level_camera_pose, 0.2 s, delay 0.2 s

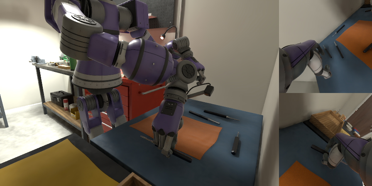R 83 265 339, 1 100 0, -52 0 -85, 1, tips 17 34 106, 20 57 108, 6 45 63, -10 42 57. L 270 168 737, 0 100 0, -65 -1 76, 26, tips 17 -18 107, 16 -75 108, 6 -44 74, -10 -40 66. Base. Camera 1156, 0 28 96, 100 -1 0
R521566335501600500448500415001t500500500i500500500m500500500r500500500 L568542434500600500435499576026t500500500i500500500m500500500r500500500 B500500500

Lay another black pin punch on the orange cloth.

R523563349502600509481509402000t501507497i501491494r500501499 Lm500500499
